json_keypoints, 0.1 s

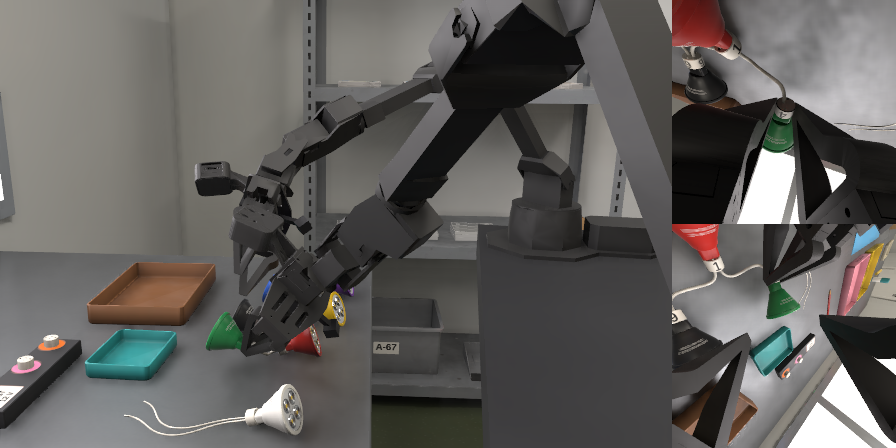R 478 15 103, 16 70 -70, -19 71 67, 66. L 448 69 41, 68 -17 -71, 10 99 -13, 16. Camera 214 706 355, 20 -95 -24, -98 -21 1
{"right": {"points": [458.5, -69.0, 186.7, 486.0, -15.5, 74.3, 469.3, 45.8, 132.3]}, "left": {"points": [366.3, 88.8, 126.0, 450.1, 86.4, 38.3, 446.3, 51.1, 43.0]}}

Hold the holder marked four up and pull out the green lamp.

{"right": {"points": [459.7, -60.6, 181.1, 487.2, -7.0, 68.8, 470.9, 54.2, 126.9]}, "left": {"points": [360.6, 95.0, 132.7, 445.6, 80.0, 48.3, 440.4, 54.9, 51.5]}}
